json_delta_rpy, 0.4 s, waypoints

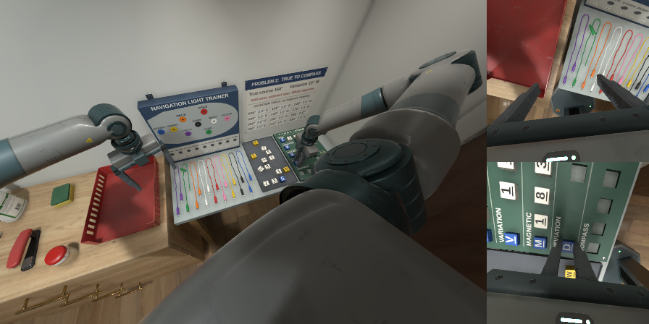R 288 -614 31, 0 0 -100, -91 42 0, 25. L 560 -21 222, 0 0 -100, 0 -100 0, 128. Base. Camera 109 -52 748, 43 -39 -81, -67 -74 0

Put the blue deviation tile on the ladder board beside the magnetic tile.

{"right": {"position": {"x": 0.1, "y": -0.2, "z": -1.3}, "grip": 0.31}, "left": {"position": {"x": 0.1, "y": 0.0, "z": -0.1}, "rotation": {"roll": 0.0, "pitch": -0.1, "yaw": 0.0}}, "base": {"forward": 0.1, "left": 0.1, "turn_left": 0.0}}
